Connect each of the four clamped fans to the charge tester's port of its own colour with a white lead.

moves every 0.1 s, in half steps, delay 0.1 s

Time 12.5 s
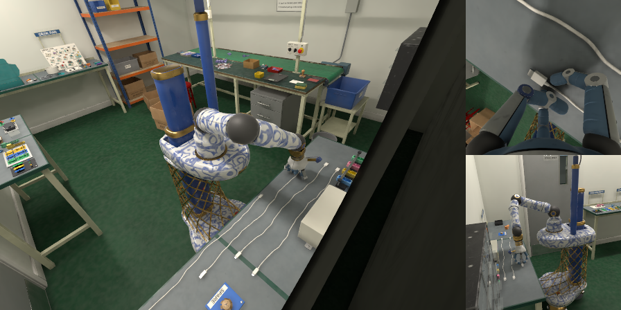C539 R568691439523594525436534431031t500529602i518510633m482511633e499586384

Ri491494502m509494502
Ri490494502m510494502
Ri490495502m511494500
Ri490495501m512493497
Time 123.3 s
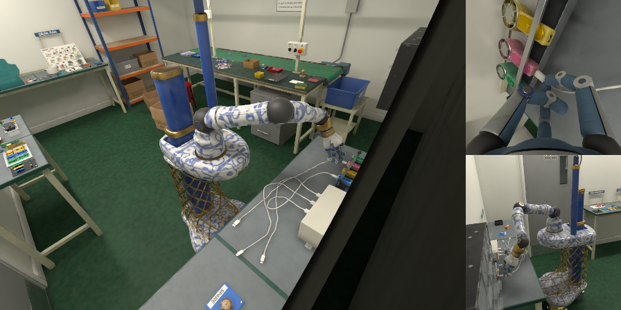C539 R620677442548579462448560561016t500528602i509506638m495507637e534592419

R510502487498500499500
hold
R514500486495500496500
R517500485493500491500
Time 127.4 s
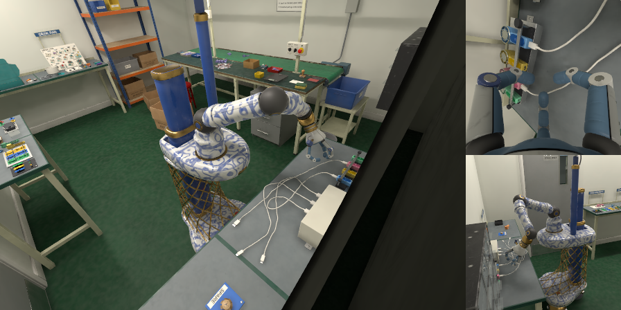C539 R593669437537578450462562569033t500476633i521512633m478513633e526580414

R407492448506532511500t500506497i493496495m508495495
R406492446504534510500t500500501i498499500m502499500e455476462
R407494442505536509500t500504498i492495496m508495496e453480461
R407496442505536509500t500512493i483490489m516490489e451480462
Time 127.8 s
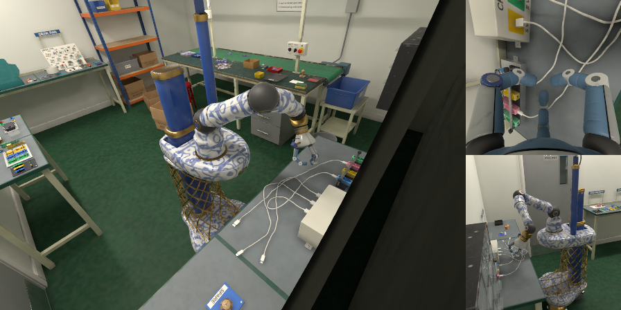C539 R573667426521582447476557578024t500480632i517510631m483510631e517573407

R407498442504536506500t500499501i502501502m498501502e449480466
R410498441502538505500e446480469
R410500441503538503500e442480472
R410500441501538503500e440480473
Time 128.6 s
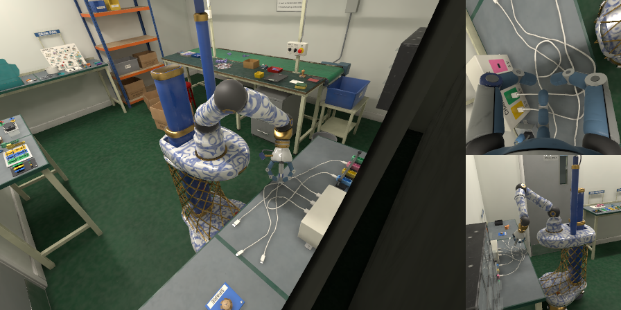C539 R532668400489587451521550584025t500479633i518510632m482510632e487563392

R410510441512534498500e404488480
R410512439512534496500e400492485
R410516439512532496500e399494488
R411522442510530496500e404500491
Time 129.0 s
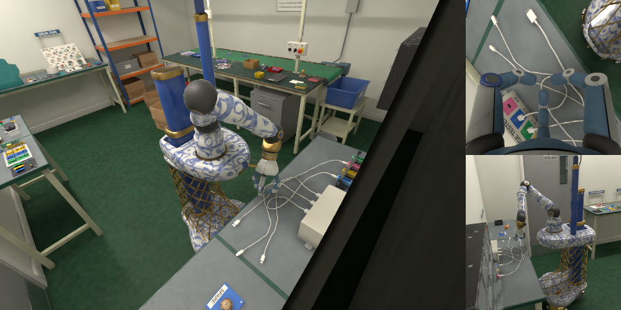C539 R515670389481591462540543581025t500479633i518510632m482510632e471562389

R415530443509528495500e412508492
R421536446509526495500e423516492
R434546455506522496500e445526486
R449552466503518497500e465534481
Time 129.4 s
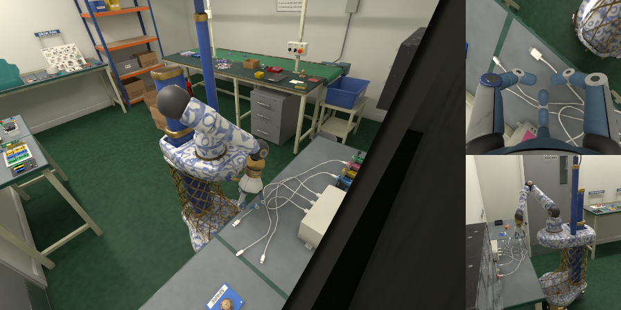C539 R495679377478594473558535573026t500479633i518510632m482510632e449565386

R470552479501514498500e486536477
R485542489498510499500e500532478
R495524496
R498508499
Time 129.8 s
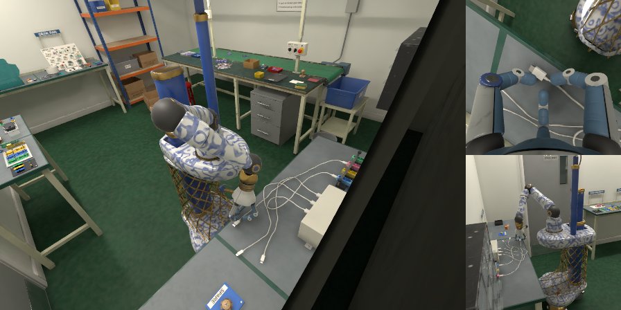C539 R491687374477594475564534569026t500479633i518510632m482510632e447570383

hold
hold
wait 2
Rt500514505
Rt500517502
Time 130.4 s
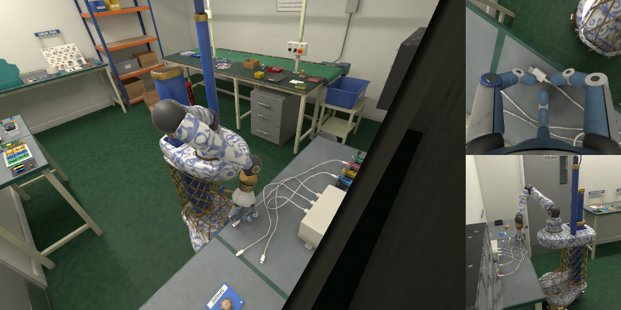C539 R491688374477594475564534569026t500479633i518510632m482510632e448571382

Rt500523491
Rt500526481
Rt500524479
Rt500521478
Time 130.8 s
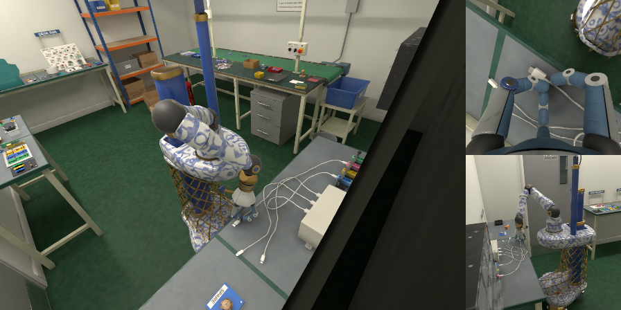C539 R491688374477594475564534569019t500511622i518510632m482510632e448571382

Rt500514483
hold
Rt500503496
hold
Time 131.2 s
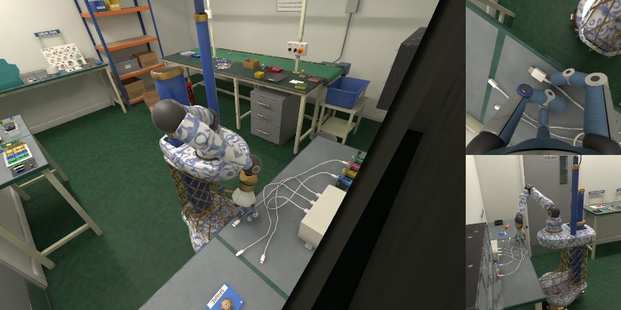C539 R491688374477594475564534569030t500528603i518510632m482510632e448571382

hold
R500502500
R499506497502502501500
R498510495502504501500
R497510497
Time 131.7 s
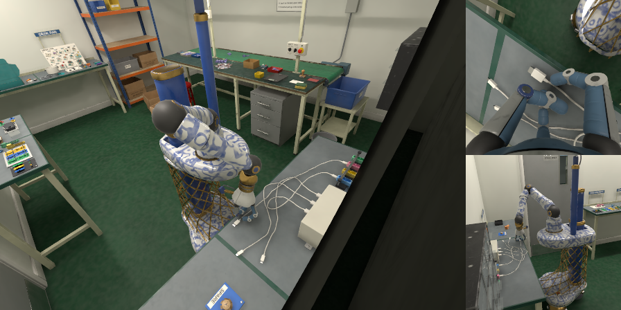C539 R491688373477594475564534569031t500528602i518510632m482510632e448572382

R498510499
R500510500
R501510498
R500508500
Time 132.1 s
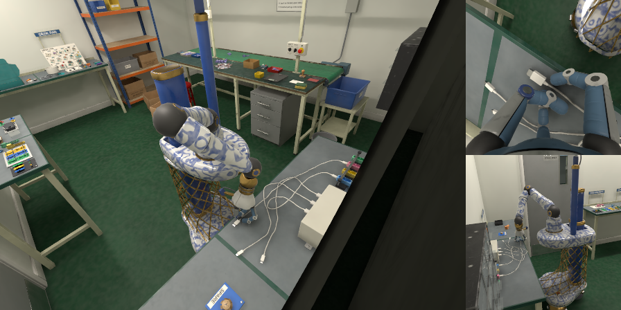C539 R490690373476594476565534568031t500529602i518510632m482510632e448574381

R500500500
hold
hold
hold
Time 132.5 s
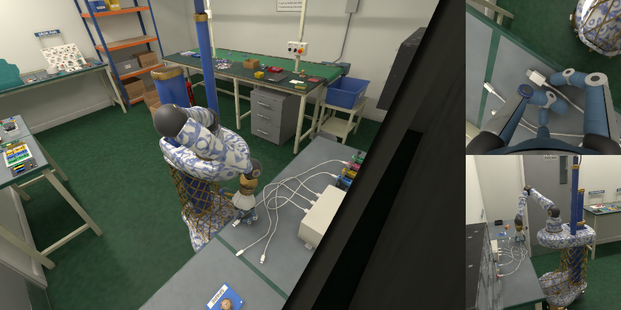C539 R490691373476594476565534568030t500528602i518510632m482510632e449574381

hold
hold
R500498500
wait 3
Ri491495502m510495502
Ri490494502
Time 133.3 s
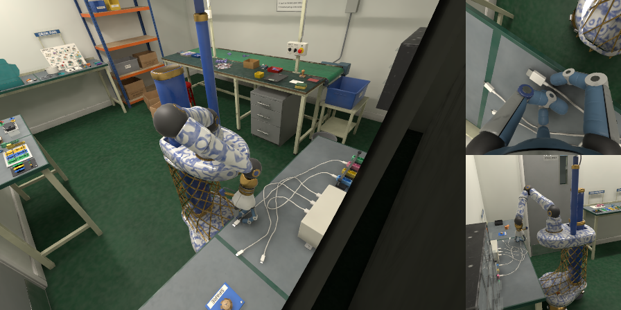C539 R490691373476594476565534568031t500529602i518510633m482510633e449574381

Ri490494500m510494501
Ri488493498m510494500
Ri487493495m512493496
Ri486493493m514492493
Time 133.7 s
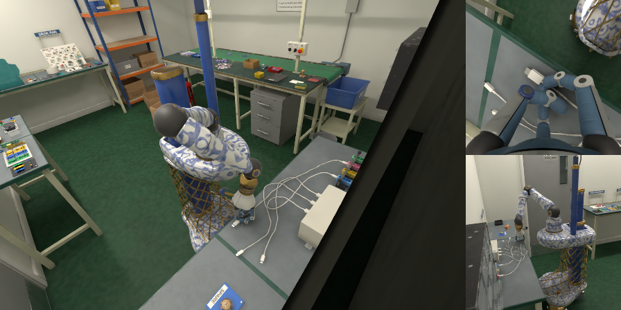C539 R491691373476594476565534568013t500528602i507503635m493503636e449574381

Rt500500499i485494490m514495491
Ri485497490
Rm514499491
Rt500500501
hold
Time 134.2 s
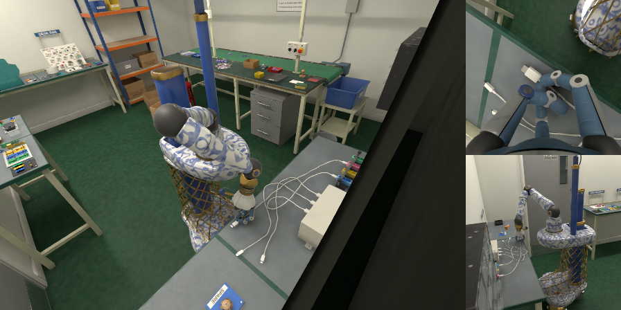C539 R490691373476594476565534568012t500529602i507499635m493499636e449574381

hold
R500474500500490500500
R502450501500476500500
R505438504500468500500
R510438502502464501500e475450544
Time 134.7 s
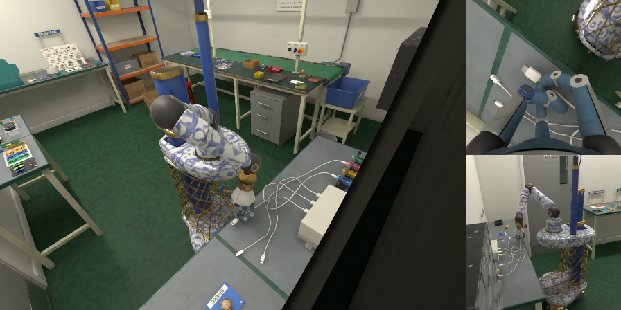C539 R491682373480594473555534577012t500528602i507499635m493499636e446566387

R516444502503462499500e477458540
R523450503503462499500e481464535
R529458503503462499500e489474526
R535466504502462501500e495484517
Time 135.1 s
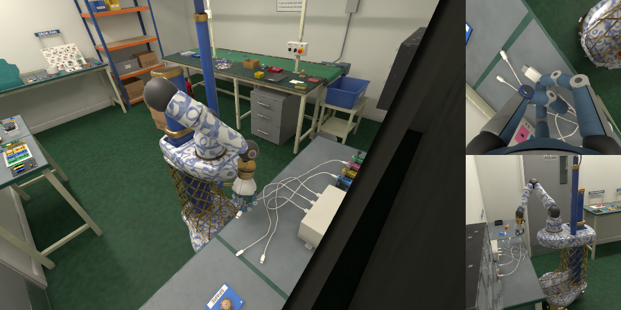C539 R496671374488595470531532589012t500529602i507499635m493499636e442558394

R539476505502462501500e500494506
R545484506503462499500
R545492506503462499500
R547498506501462498500
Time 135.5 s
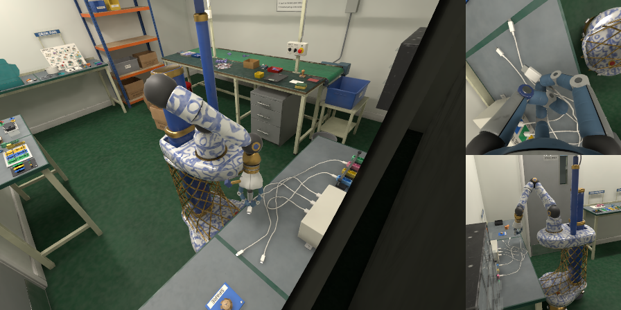C539 R505668375497595469505531595012t500529602i507499635m493499636e443558394

R546504504501462498500
R546508504503462499500
R547510502502462501500e513524475
R547510502502462501500e513526473
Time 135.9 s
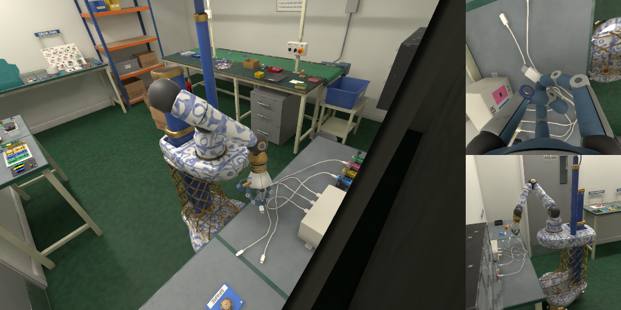C539 R516669376505595471479530593012t500529602i507499635m493499636e447561390

R548512500502462501500e515526474
R548512498503462499500e516526476
R549514496501462498500e518528477
R552518495500462500500e521532474
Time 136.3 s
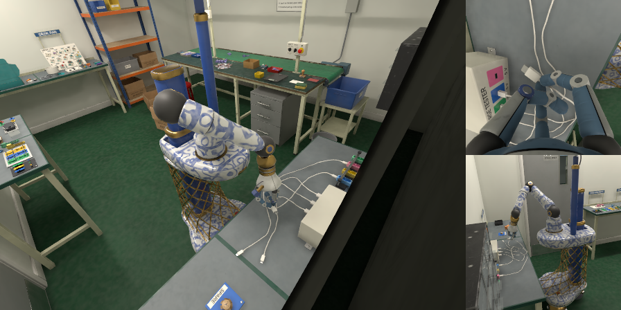C539 R525671375511596474456528586012t500529602i507499635m493499636e449566386

R555522492502462501500
R555524486502462501500
R551524482500468500500
R539522484501476498500
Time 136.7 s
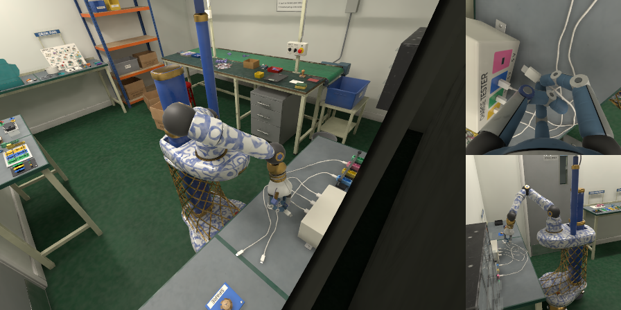C539 R536676373517596479434527571012t500528602i507499635m493499636e455573380

R522514489501486498500
hold
hold
hold
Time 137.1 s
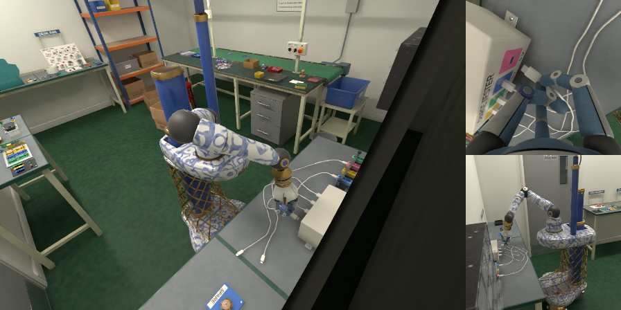C539 R540679372519596481428527565012t500529602i507499635m493499636e458578378

R508500490505488504500
R518502483510476508500
R517502485508482508500
R510500491
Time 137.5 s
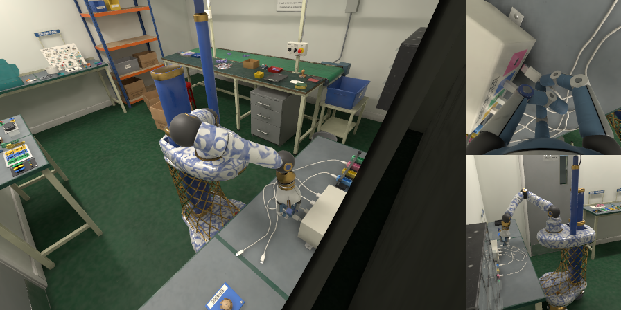C539 R542679369517598487421521558012t500529602i507499635m493499636e459580377

hold
hold
hold
R501502498
R502502496
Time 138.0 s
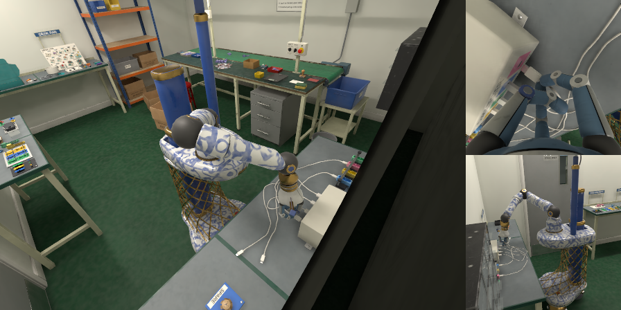C539 R543679369516598487421521557012t500529602i507499635m493499636e460581376

hold
R501500498
R503500497
R504500495
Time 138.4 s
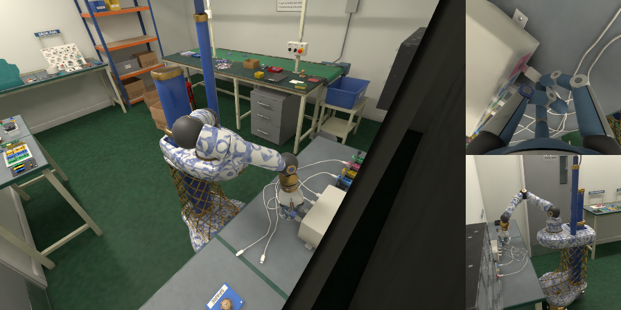C539 R544680368516598487421521557012t500529602i507499635m493499636e461582376

R507498494
R507498494
R507498494494500493500
R508498492490500487500
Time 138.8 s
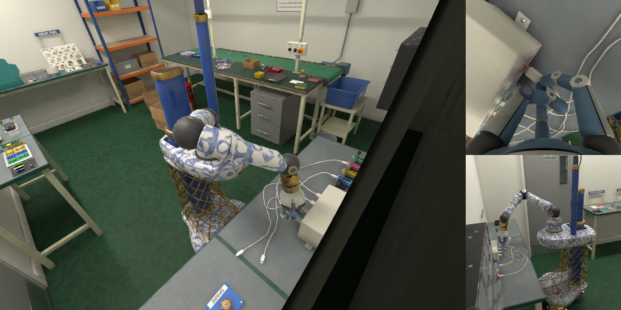C539 R545679367516598487421521557012t500528602i506501636m493501637e461581376

R508498492485500483500t500500499e481490503
R508498492482500482500e481492503
R508498492481500479500t500500501i486493488m515494489
R508498490482500480500t500500501i486491488m515492489
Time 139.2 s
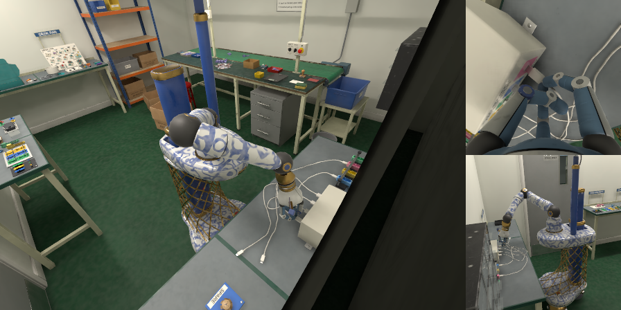C539 R545679367526594478424534555014t500529602i506505637m492504637e458580377

hold
Ri487490488
hold
hold
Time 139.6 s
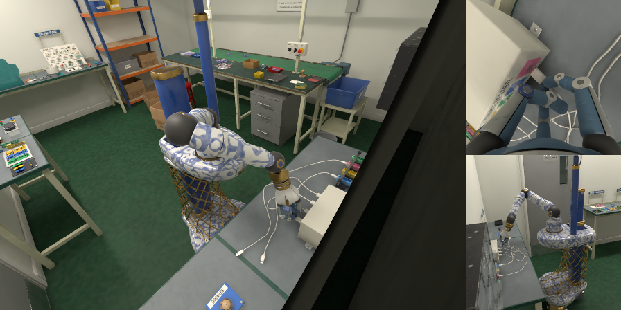C539 R545679367533590472427544552015t500529603i506506637m492505638e456579377

R512498487487500488500
R512498486481500479500
R512496486485500483500
hold
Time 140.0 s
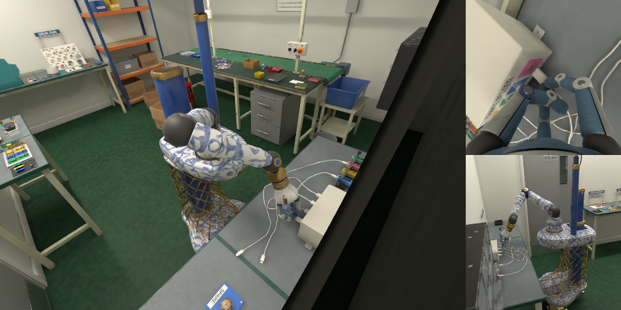C539 R546678366539586466430552549017t500529603i506508637m492508638e454580377

hold
Ri489490491
R511502485498500499500
R506504490507500509500
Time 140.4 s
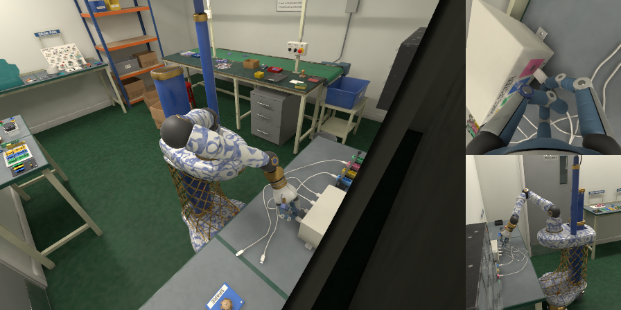C539 R546678366541584465431554548018t500529602i506509637m492508638e453581376

R502504494516500519500
R498504499521500524500
R494504504522500524500t500500499m513493492
R492504508524500525500
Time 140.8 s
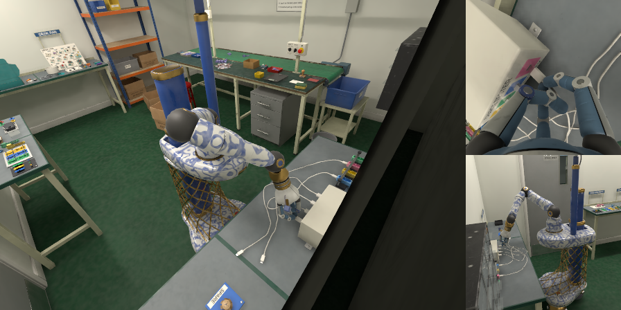C539 R545679367529592475425538554013t500529603i506502636m493502637e459576378

R491504511522498524500i488497492
R494500508515498515500i488496491
Rt500500501i488495491
Ri488494491m512497493
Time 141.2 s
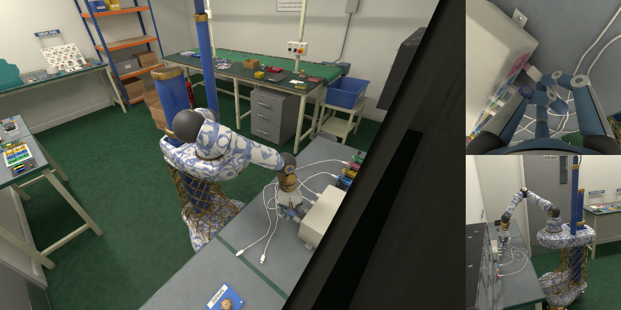C539 R543680369517598487421521557012t500529602i507500636m493499636e462578378

Rm512497493
Ri488495491m512497493
hold
R502500501
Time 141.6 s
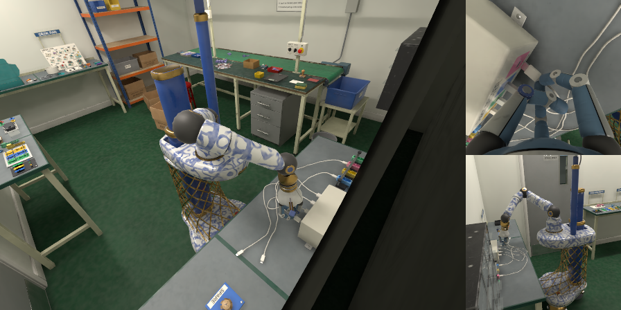C539 R543680369516598488420520557013t500529603i508497635m494496636e462578377

R506498502
R508496501
hold
hold
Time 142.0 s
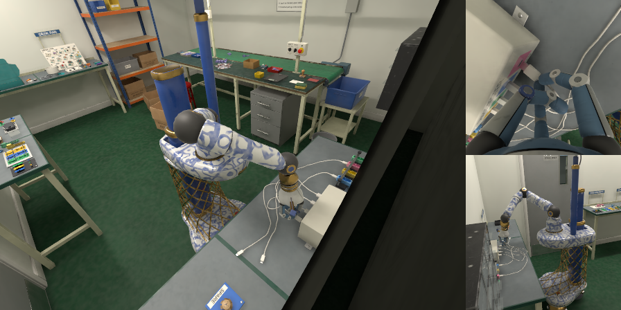C539 R544679369516598488420520557014t500529603i508496635m494495635e463578378

R503500497
R505500493
R508498492
R508498492496500498500
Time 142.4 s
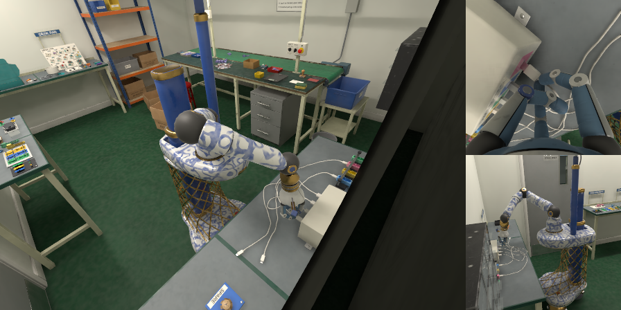C539 R544679369516598488420520557014t500529603i508497635m494496636e463578377

R510498491492500492500
R508498490486500486500e490490504
R508498492482502480500t500500499i488493490m512495491e484486507
R508498492481500479500i488491490m512493491e486486507
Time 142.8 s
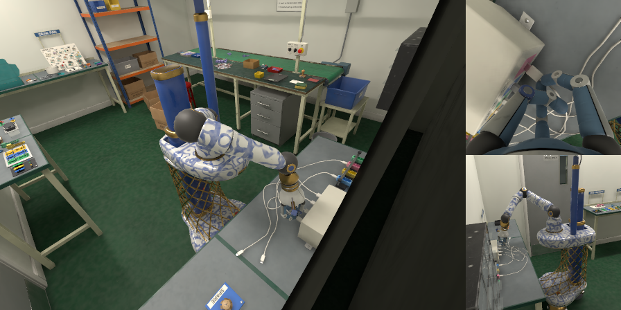C539 R545679368521596483422527556012t500528603i507500637m494499637e462577378

R510496491482500480500i489490489m512492490
R510496491485500483500
R510498491t500500501
Ri489490490m513492490
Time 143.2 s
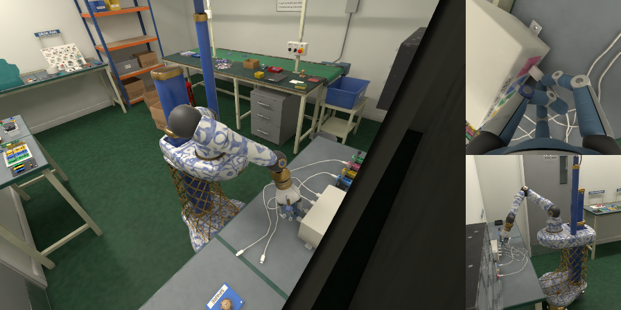C539 R546678367534590471427544552013t500529602i507501636m493499637e459575379

hold
hold
hold
R508502486489500489500
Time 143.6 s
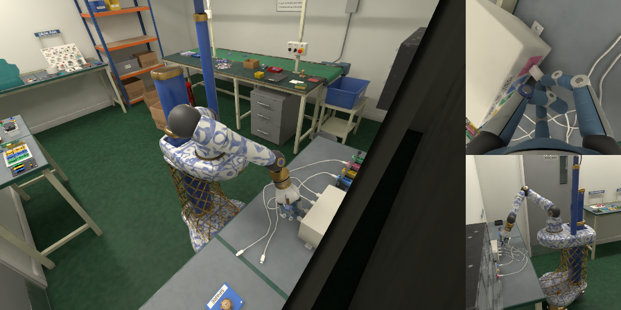C539 R546678367534590471427544552013t500529603i507500636m493498637e459575379

R509504482480500481500
R511504483482500480500
R514498482487500484500t500500499
R518496482489500489500m511493492
